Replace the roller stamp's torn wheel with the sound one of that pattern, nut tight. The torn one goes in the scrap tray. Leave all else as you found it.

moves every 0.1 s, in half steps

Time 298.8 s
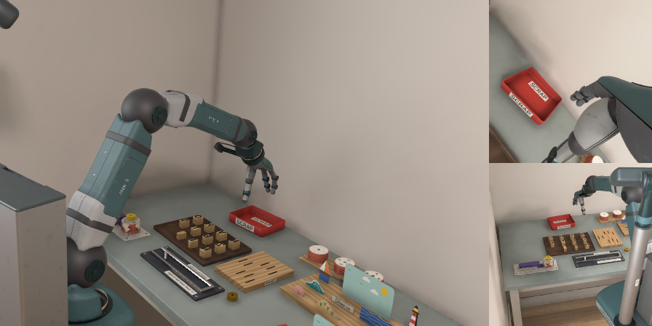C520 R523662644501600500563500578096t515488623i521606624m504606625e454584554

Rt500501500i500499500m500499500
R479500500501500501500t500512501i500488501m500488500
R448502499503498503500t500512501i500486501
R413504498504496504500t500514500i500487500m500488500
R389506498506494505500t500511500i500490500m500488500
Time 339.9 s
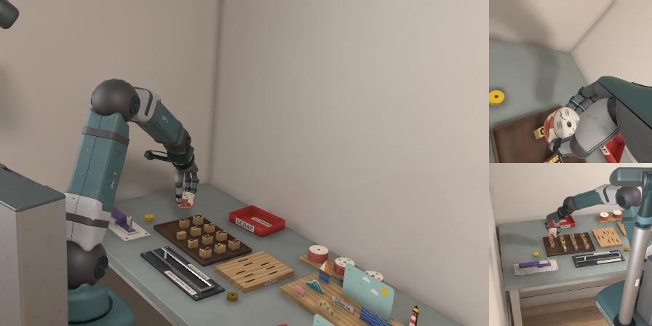C520 R472673658500600500534500594048t515514624i521577625m504577625e438580554

R621500535501518499500
R618500535501518499500
R618500535501516499500
R618500535500514500500
R620500534501514499500
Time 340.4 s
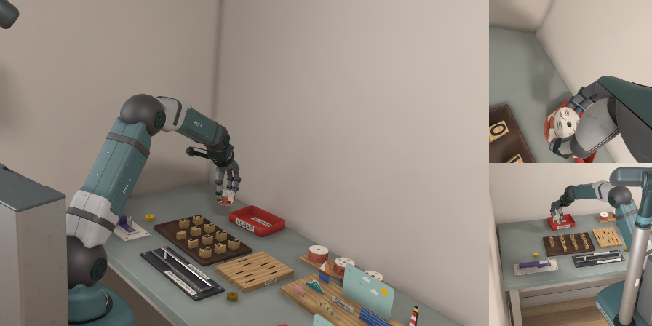C520 R503673668499600499548501588048t515514624i521577625m504577625e451590567

R618502533501514499500
R616510528501514499500
R609520522501512499500
R580532507501510499500
R549540493501506499500
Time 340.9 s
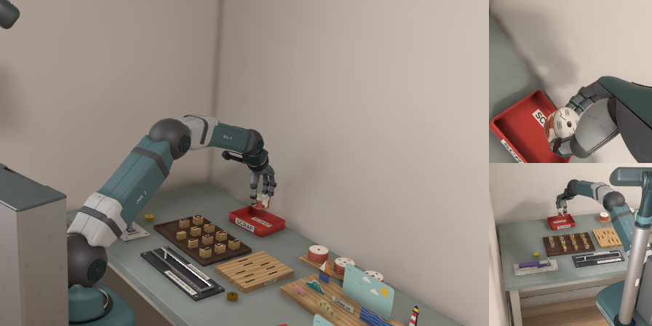C520 R528678673500600500557501582048t515514624i521577625m504577625e465606576

R522528490501504499500
hold
R501500499
hold
R499502501
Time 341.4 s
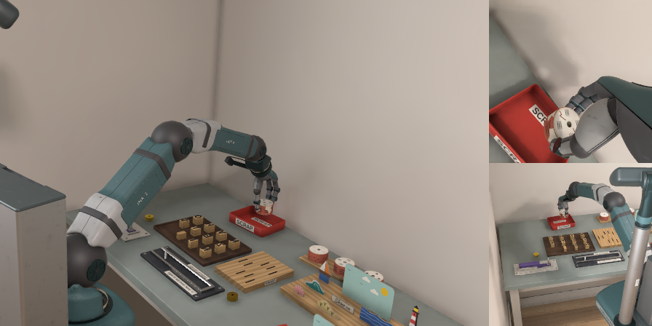C520 R530681672500600500558500581048t515514624i521577625m504577625e466607577

R488514505500498500500
R476528509500496500500
R478544510500496500500
R483552507500496500500
R490546505
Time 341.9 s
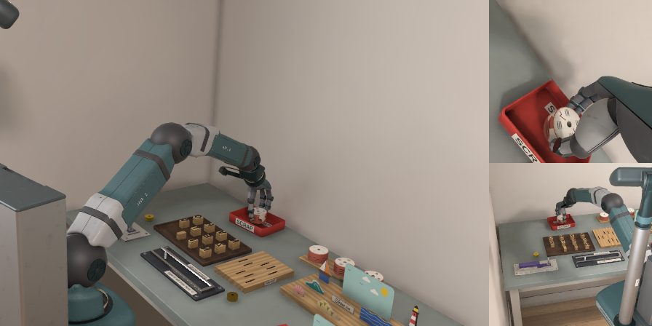C520 R525691674500600500556500583048t515514624i521577625m504577625e466609579

R496532502t501517498i500490499m500493499
R500516500
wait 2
Rt501513498i499493499m500495499
Rt500504500i500497500m500498500
Rt500499500i500501500m500501500
Rt500497500i500503500m500503500
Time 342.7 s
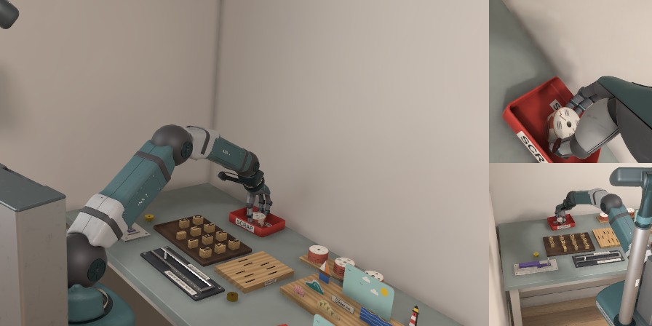C520 R525694674500600500556500583051t515512624i522577626m504578626e466610580

Rt500496500i500505500m500505500
hold
Rt500499500i500503500m500503500
Ri500502500
Rm500502500
hold
R500494500
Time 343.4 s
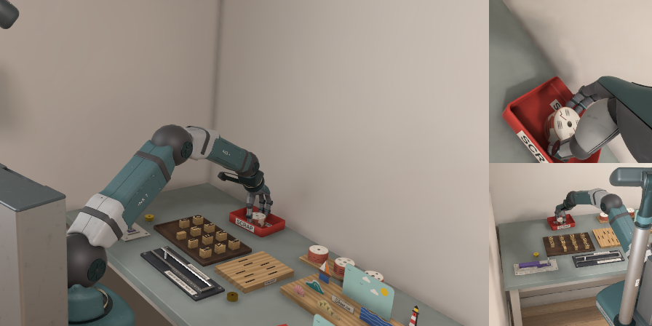C520 R525694674500600500556500583059t515509624i522583626m504583626e466610580

R500470500
R500440500
R500408497
R504394493500502500500m500499500
R525404469500506500500i499500500
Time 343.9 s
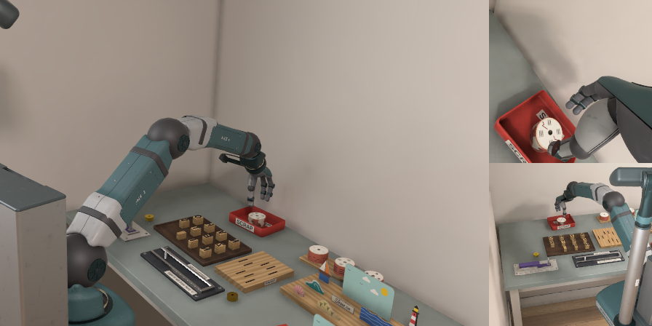C520 R525676674500600500556500583059t515510624i522583626m504584626e464605576

R548430443500512500500
R565462421499516501500
R573486412499518501500
R577498408500518500500t500501500
R578500403500518500500
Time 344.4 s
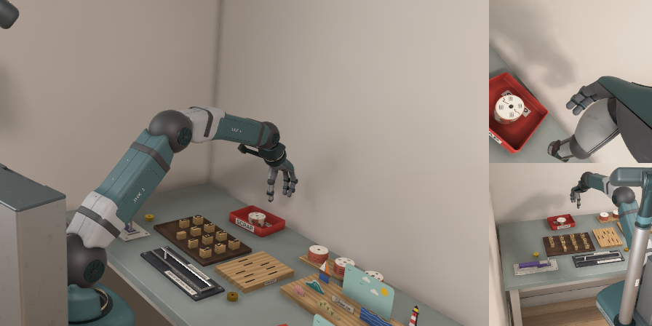C520 R542667655500600500567500574059t515510624i521583626m504583626e467597566

R578500403500520500500
R579498405500520500500
R579500405500520500500
R578500403499520499500
R578500403499518499500
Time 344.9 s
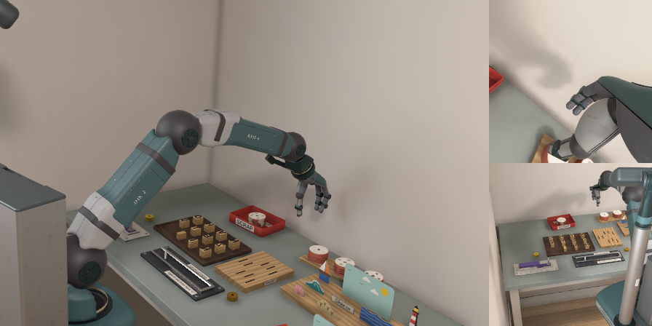C520 R562667630500600500579500561059t515510624i521583626m504583626e473595556

R576498405499518499500
R578502403500520500500
R576508405500520500500
R569528417500516500500
R555548431500514500500
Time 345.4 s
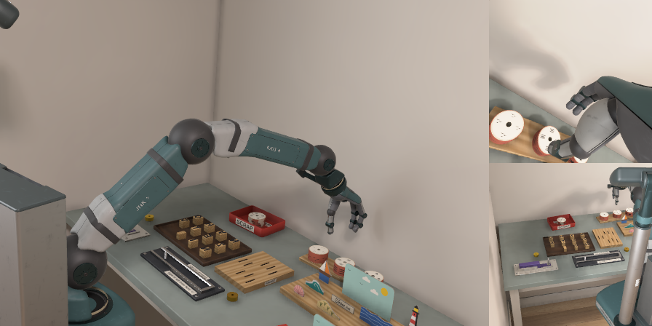C520 R579668608500600500588500547059t515510624i521583626m504583626e480598549

R533560460
R512558487
R500536500
hold
hold
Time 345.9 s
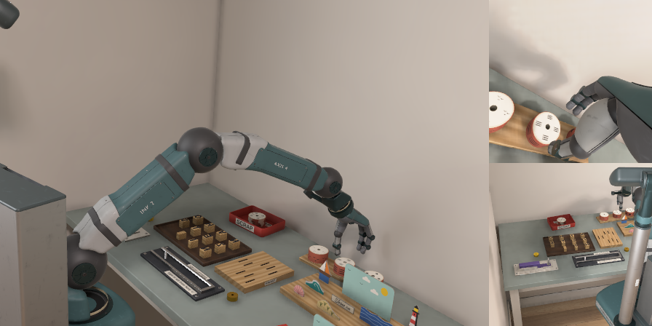C520 R585680602500600500590500543059t515510624i521583626m504583626e484602549

hold
R495516509500498500500t500495500i500505500m500506500
R491534516500496500500
R492550515
R495552509t500498500
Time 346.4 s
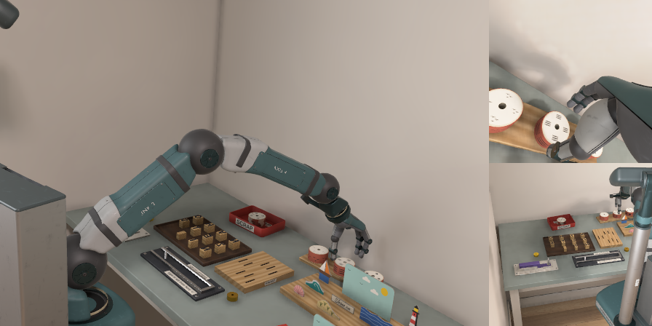C520 R584686604500600500589500545068t515506624i521588626m504589626e485603550

R497542503i500501500
R499526501
R500512500
hold
hold
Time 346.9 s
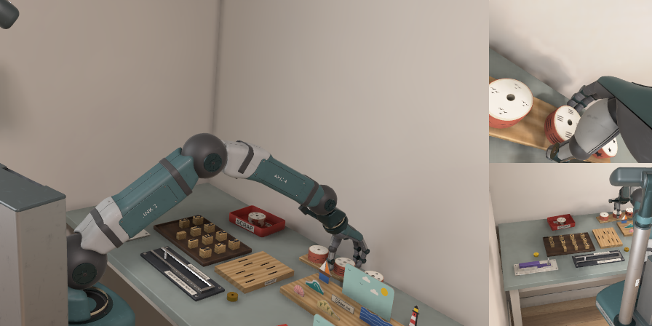C520 R583692604500600500589500545069t515505624i521589626m504589626e487605551

hold
Rt500505500i500496500m500495500
hold
Rt500505500i500496500m500495500
Rt500505500i500496500m500495500
Ri500496500m500495500
